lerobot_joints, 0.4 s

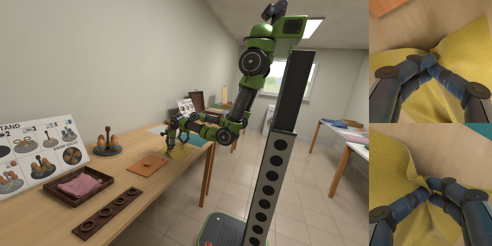R joints -12 3 91 11 -56 162, 536 -106 857, -1 -1 -100, -89 -45 2, 0, tips 0 -9 145, 12 3 146, -12 4 146. L joints -11 4 92 14 -59 158, 545 111 875, -1 0 -100, 87 -49 -1, 0, tips 0 5 145, 12 -2 146, -12 -3 147. Torso joints 728. Base. Camera 2 1130 1381, 39 -88 -26, -90 -43 11
{"right_j1.pos": -12.2, "right_j2.pos": 3.2, "right_j3.pos": 90.6, "right_j4.pos": 11.0, "right_j5.pos": -56.0, "right_j6.pos": 162.3, "right_grip.pos": 0, "right_thumb_x.pos": 0.0, "right_thumb_y.pos": -9.0, "right_thumb_z.pos": 144.5, "right_index_x.pos": 11.5, "right_index_y.pos": 3.4, "right_index_z.pos": 145.9, "right_middle_x.pos": -11.5, "right_middle_y.pos": 4.2, "right_middle_z.pos": 146.2, "left_j1.pos": -10.6, "left_j2.pos": 4.2, "left_j3.pos": 92.3, "left_j4.pos": 13.9, "left_j5.pos": -59.0, "left_j6.pos": 158.3, "left_grip.pos": 0, "left_thumb_x.pos": 0.0, "left_thumb_y.pos": 5.1, "left_thumb_z.pos": 145.1, "left_index_x.pos": 11.5, "left_index_y.pos": -1.9, "left_index_z.pos": 146.2, "left_middle_x.pos": -11.5, "left_middle_y.pos": -3.3, "left_middle_z.pos": 147.3, "t1.pos": 727.8, "forward.pos": 0.0, "left.pos": 0.0, "turn_left.pos": 0.0}

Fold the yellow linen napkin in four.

{"right_j1.pos": -11.2, "right_j2.pos": 3.9, "right_j3.pos": 95.4, "right_j4.pos": 13.1, "right_j5.pos": -61.5, "right_j6.pos": 159.8, "right_grip.pos": 0, "right_thumb_x.pos": 0.0, "right_thumb_y.pos": 13.7, "right_thumb_z.pos": 132.4, "right_index_x.pos": 11.5, "right_index_y.pos": -14.3, "right_index_z.pos": 136.2, "right_middle_x.pos": -11.5, "right_middle_y.pos": -14.1, "right_middle_z.pos": 136.0, "left_j1.pos": -10.2, "left_j2.pos": 4.8, "left_j3.pos": 96.8, "left_j4.pos": 14.2, "left_j5.pos": -64.0, "left_j6.pos": 158.3, "left_grip.pos": 0, "left_thumb_x.pos": 0.0, "left_thumb_y.pos": -18.9, "left_thumb_z.pos": 130.9, "left_index_x.pos": 11.5, "left_index_y.pos": 15.9, "left_index_z.pos": 136.3, "left_middle_x.pos": -11.5, "left_middle_y.pos": 17.4, "left_middle_z.pos": 136.1, "t1.pos": 727.8, "forward.pos": 0.1, "left.pos": 0.1, "turn_left.pos": 0.0}
